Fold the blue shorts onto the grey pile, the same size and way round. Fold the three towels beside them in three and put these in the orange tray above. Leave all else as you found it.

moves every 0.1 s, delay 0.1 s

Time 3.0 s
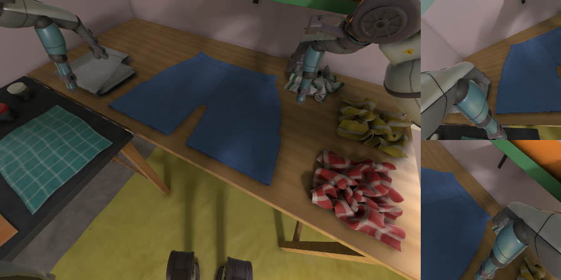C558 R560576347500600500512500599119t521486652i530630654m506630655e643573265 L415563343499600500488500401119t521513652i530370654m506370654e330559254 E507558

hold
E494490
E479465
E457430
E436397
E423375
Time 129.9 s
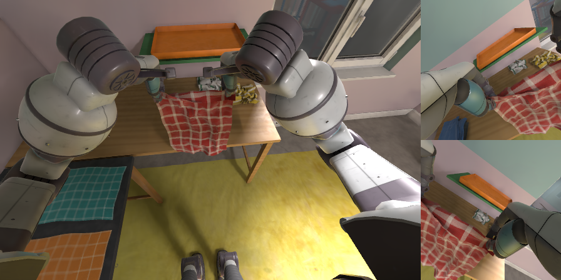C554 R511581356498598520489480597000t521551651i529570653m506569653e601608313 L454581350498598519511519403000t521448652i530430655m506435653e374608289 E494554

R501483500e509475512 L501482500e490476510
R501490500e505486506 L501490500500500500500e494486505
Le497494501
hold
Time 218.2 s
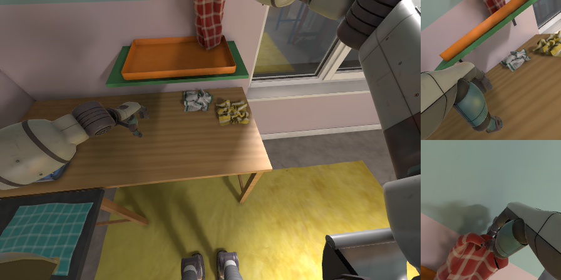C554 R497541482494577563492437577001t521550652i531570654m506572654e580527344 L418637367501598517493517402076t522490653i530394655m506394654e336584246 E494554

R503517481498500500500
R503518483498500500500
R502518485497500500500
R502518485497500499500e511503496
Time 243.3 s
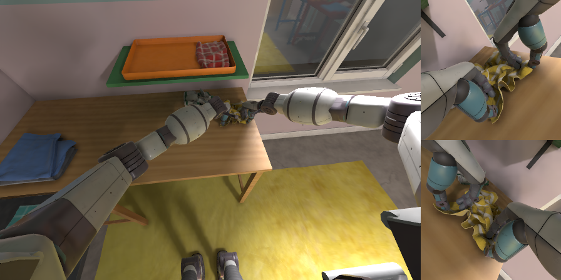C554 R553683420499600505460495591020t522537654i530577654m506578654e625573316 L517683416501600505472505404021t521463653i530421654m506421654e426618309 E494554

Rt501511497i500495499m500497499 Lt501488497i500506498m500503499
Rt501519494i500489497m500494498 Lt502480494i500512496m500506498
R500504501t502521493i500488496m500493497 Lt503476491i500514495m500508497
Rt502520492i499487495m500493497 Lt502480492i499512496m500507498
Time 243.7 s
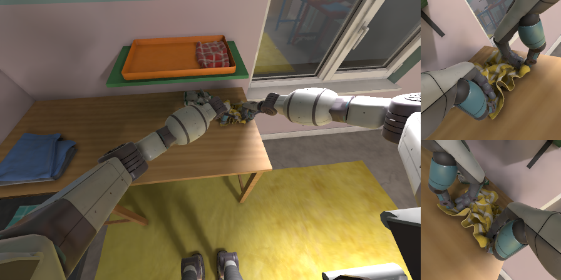C554 R553684420499600505460495591005t522547651i530572653m506574653e625573316 L517683415501600505472505404005t522452651i530428652m506424653e426618308 E494554

R500502500t502516494 L500502500t502487495
R500503499t501514495i500490497 L500503499t502489496
R500500499m500497499 L500499500t500515505i501494503m500495503
R500499500i500489496m500496499 L500499500t500509504i501495502m500496503
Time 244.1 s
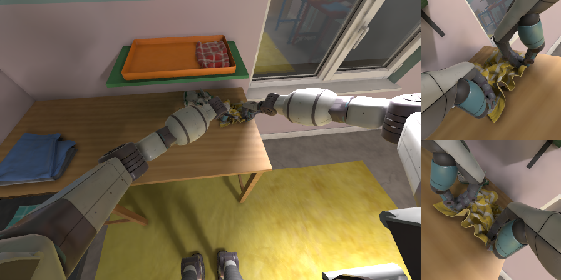C554 R553684420499600505460495591000t522552650i529570653m506570652e625573316 L517684416501600505472505404000t522443648i529430652m506431651e426618308 E494554

Rt502514495i499488496m500495499 Lt501497500i500502500m500500501
Lt502481494i500512496m500506498
Lt502480492i500513495m500507497
Rt501513495i500489496 Lt501487495i500509496
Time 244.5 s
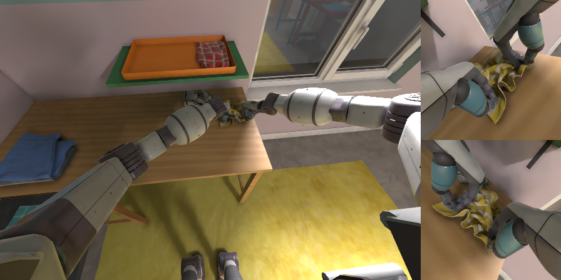C554 R553684420499600505460495591000t522553650i530570654m506569652e625573316 L516683416501600505472505404000t522444650i530430653m506431652e426618308 E494554

Rt501512496m500497499 Lt499513504i500497502m500495503
L500501500t499515504i499495502m500493503
Rt502520492i499484494m501494498 L500498499t500514503m500493502
Rt503521491i499483493m501493497 L500496499501500500500t500507501i500499500m500498500
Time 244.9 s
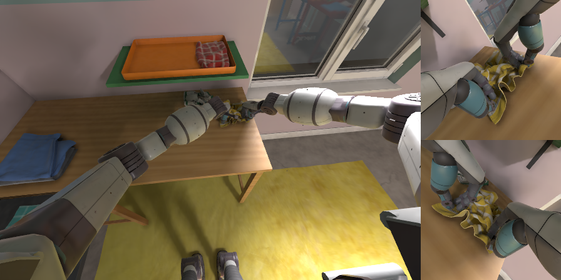C554 R553683420499600505460495591000t522553651i530570654m505569653e625573316 L516683416501600505472505404006t521453653i530427654m506428654e426618308 E494554

Ri499482493m501493497 L500495499t500506500i500497500m500497500
Rt503522490m500493497 L500495499501501499500t500502500i500499500m500499500
L500496498t500504500i500495500m500495500
Rm500493497 L499497497501500499500t500502500i500498500m500498500
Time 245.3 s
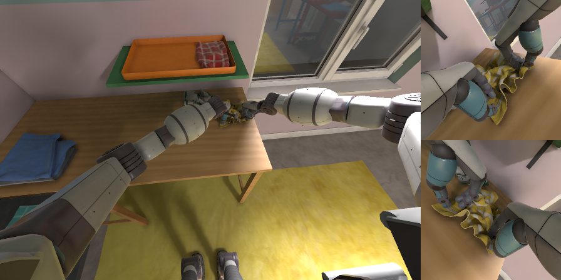C554 R553684420499600505460495591000t522553651i530569654m506568653e625573316 L516681416501600507472507404015t521460653i530425654m506425654e424618308 E494554

L499498496t500505500i500495500m500495500
L498498495502500500500t500507500i500493500m500493500
Ri499482492m501493497 Lt500510500i500490500m500490500
hold
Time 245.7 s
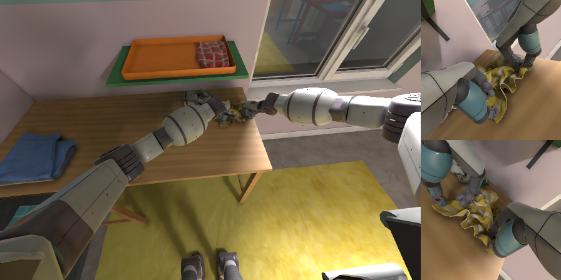C554 R553684420499600505460495591000t522553651i530569654m506567653e625573316 L516679414502600509472509404029t521467653i530417654m506417654e422619307 E494554

hold
Rt503523490
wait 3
L501504499499500499500t500498500i500502500m500502500
L501506499t501496500m500501500
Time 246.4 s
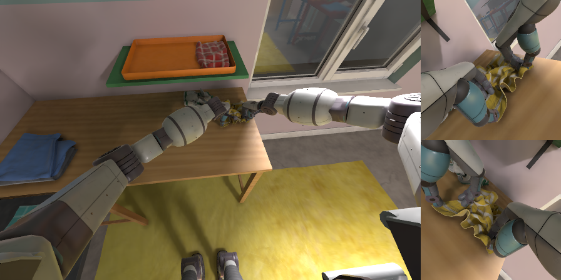C554 R553684420499600505460495591000t521553651i528570654m506567653e625573316 L516680414502600509472509405040t521472653i530412654m506412654e422619306 E494554

L501506499t501491498i500505499m500502499
Lt500499500i500501500m500501500
L500501499t500503501
hold
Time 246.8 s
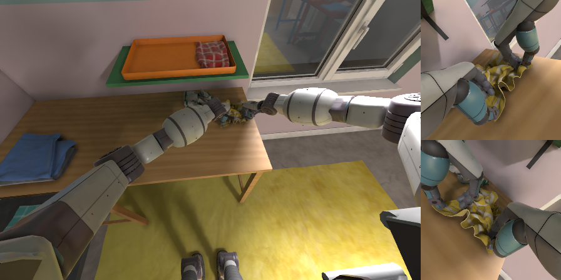C554 R553684420499600505460495591000t521553651i528570654m506567653e625573316 L516681413503600508472509404031t522466652i530415654m506414654e422619306 E494554

hold
L500502500
L500506501
L500510501
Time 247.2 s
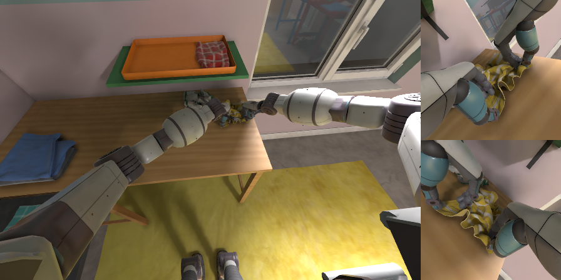C554 R553684420499600505460495591000t521553651i528570654m506567653e625573316 L516682413503600508472509404036t521470654i530414654m506414654e422620306 E494554

L500511501
L500511500
L500510500
L499507500t501499500
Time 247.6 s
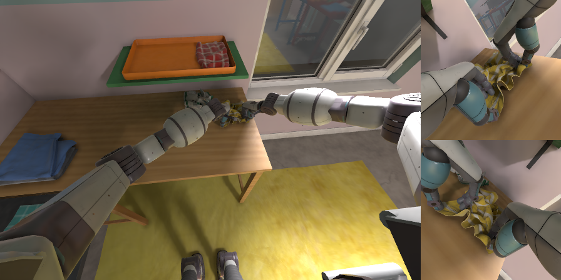C554 R553684421499600505460495591000t521553651i528570654m506567653e625573317 L517683414503600507472508404036t520470653i530414654m506414654e424620307 E494554

L499506501
L499505501t502500500
hold
L500504501
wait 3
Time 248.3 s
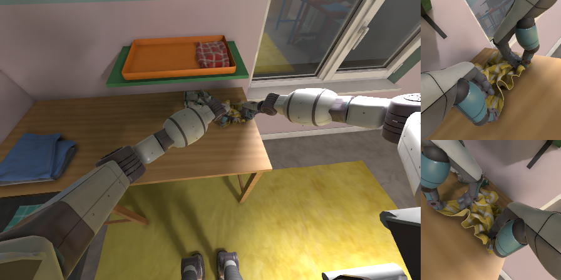C554 R553684420499600505460495591000t521553651i528570654m506567653e625573316 L516683414503600507472508404036t521470653i530414654m506414654e423620306 E494554

Lt502500501
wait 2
Lt501498500i500501500m500501500
Lt501495499i500502500
Lt501487497i500507498m500503499
Lt502481495i500511497m500505498
L500504500t502481495i500511497m500506498
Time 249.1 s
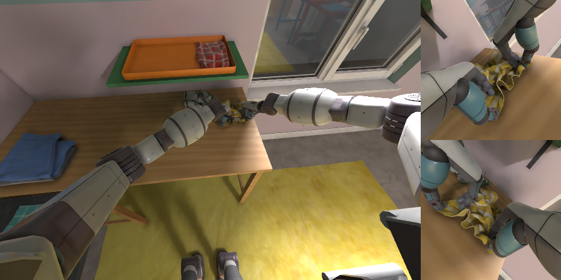C554 R553684420499600505460495591000t521553651i528570654m506567653e625573316 L516683414503600507472508404029t521466652i530418654m506415654e423620306 E494554

L500503500t502481494i500512497m500507498
L500502500t501488496m500506499
L500503500t500497500i500503500
L500505500t499504502i500499501m500501501
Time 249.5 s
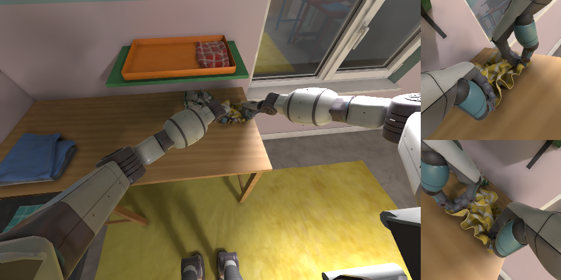C554 R553684420499600505460495591000t521553651i528570654m506567653e625573316 L516684413503600508472508404000t523445647i530430651m506423652e423620305 E494554

L500506500t499506503i500498501
L500507500t499507503i500497501m500499502
Lt499509504i500497502m500498502
L499507499t499509504i500497502
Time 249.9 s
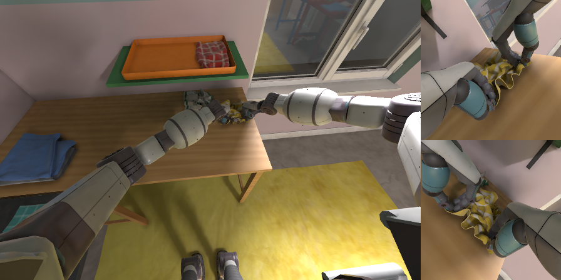C554 R553684420499600505460495591000t521553651i528570654m506567653e625573316 L517684414503600508472509404000t523446648i530429652m506425652e424620306 E494554

L499507499t499511504i500497502m500497502
L499506499t499514504i500494501m500496502
Lt499516504i500493501m500496502
L499506500t499517504i500494501m500496502
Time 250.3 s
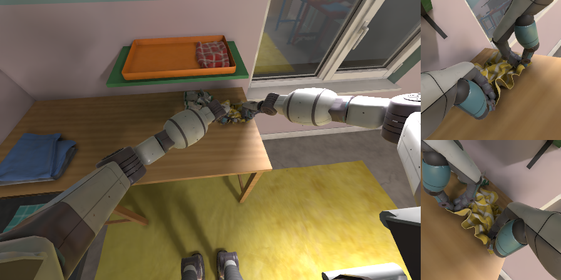C554 R553684420499600505460495591000t521553651i528570654m506567653e625573316 L517684414503600509472509404001t523448649i530427653m506425653e424621306 E494554

Lt498518504i500496501m500496501
L499506499t498513504i500499501m500499501
L499506499t499507503i500501500
L499506499t500501501i500505498m500503499
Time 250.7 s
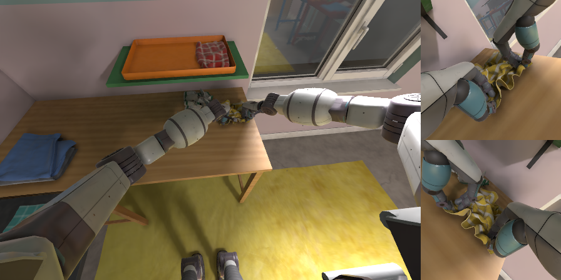C554 R553684420499600505460495591000t521553651i528570654m506567653e625573316 L517684414503600508472509404012t523453650i530420655m506421654e424620306 E494554

L499506499t500495499i500508497m500505498
L499505499t500493498i500509498m500505498
Lt501485495i500511497m500506498
Lt502485494i500509497m500505498
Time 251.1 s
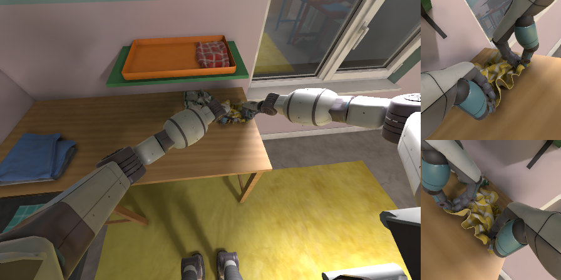C554 R553684420499600505460495591000t521553651i528570654m506567653e625573316 L517684414503600508472508404002t522450650i530428652m506426653e423620306 E494554

L500503501t501491497m500504499
Lt501496499i499504499m500501501
L500504500t500500501i499501500m500499501
L499505500t500503502i500500501m500498502
